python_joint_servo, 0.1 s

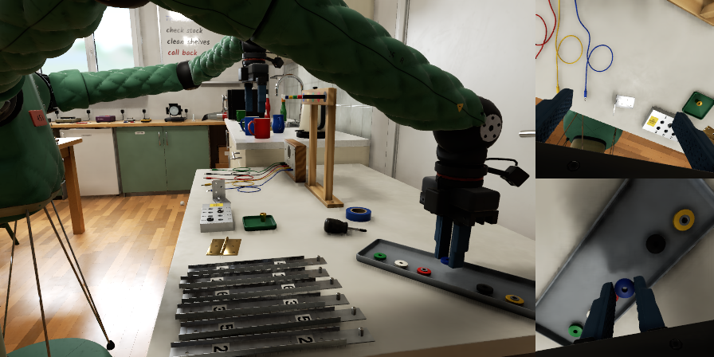R joints -60 128 27 66 125 -64 5, 861 -717 46, 0 1 -100, -15 -99 -1, 22. L joints 98 17 -82 95 -81 100 -100, 731 -117 270, 0 0 -100, 0 -100 0, 110. Torso joints 564. Camera 414 -1086 294, 33 91 -23, 94 -35 -1
right.servo_j([-1.050, 2.240, 0.474, 1.160, 2.184, -1.120, 0.091])
right.gripper.move(0.022)
left.servo_j([1.717, 0.295, -1.427, 1.660, -1.421, 1.738, -1.754])
left.gripper.move(0.110)
torso.move(0.564)

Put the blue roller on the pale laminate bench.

right.servo_j([-0.956, 2.222, 0.432, 1.309, 2.134, -1.109, 0.204])
right.gripper.move(0.020)
